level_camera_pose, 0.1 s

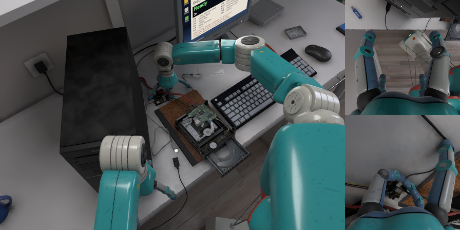R -76 934 700, 1 100 -4, 33 -4 -94, 0, tips 0 -2 111, 86 0 116, 0 7 111, -85 0 117. L -115 661 205, 0 100 0, 16 0 99, 126, tips 0 73 123, 73 0 123, 0 -73 123, -73 0 123. Camera 937, -6 84 53, 100 7 0
R481734425501600496533496406000t500500500i500500500m500500500r500500500 L471665301500600500516500599126t500500500i500500500m500500500r500500500

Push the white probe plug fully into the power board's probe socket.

R480734424501600496534496406000t500501499i499500501m500498498r501500500
